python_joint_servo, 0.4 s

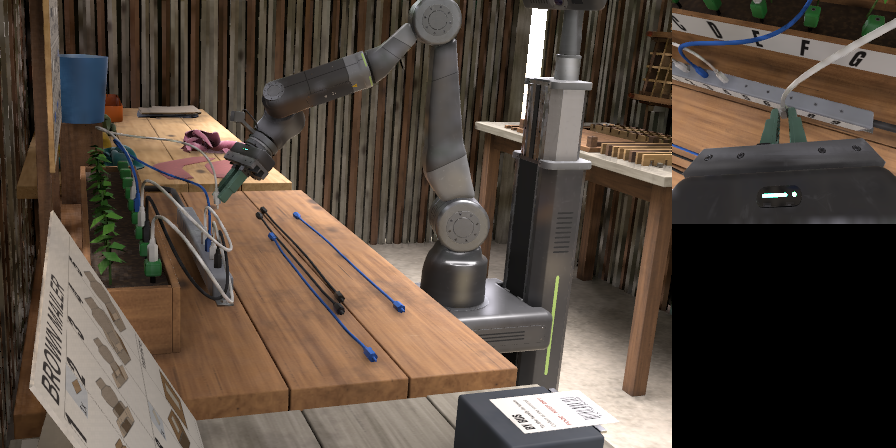R joints 16 18 93 41 38 -63, 567 -99 903, 65 24 -72, 36 -93 2, 12. Torso joints 277. Base. Camera 844 1543 1275, -30 -92 -25, -95 30 5
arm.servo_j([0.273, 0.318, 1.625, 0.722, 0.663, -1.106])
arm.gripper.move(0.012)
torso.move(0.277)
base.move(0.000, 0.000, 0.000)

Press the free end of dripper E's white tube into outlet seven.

arm.servo_j([0.314, 0.445, 1.533, 0.936, 0.690, -1.377])
arm.gripper.move(0.000)
